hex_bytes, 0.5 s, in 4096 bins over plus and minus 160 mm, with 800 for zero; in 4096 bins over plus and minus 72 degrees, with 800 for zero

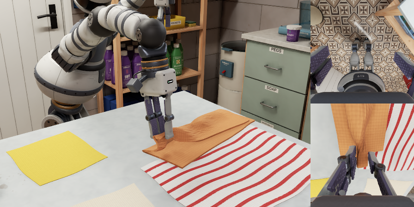R 16 381 765, 12 98 -16, 71 -20 -68, 25. L 26 255 1390, 0 100 0, -16 0 -99, 120. Camera 451, 0 38 93, 100 1 0

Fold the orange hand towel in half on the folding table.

7F98188448037FF7FAAB1800800800800800800000
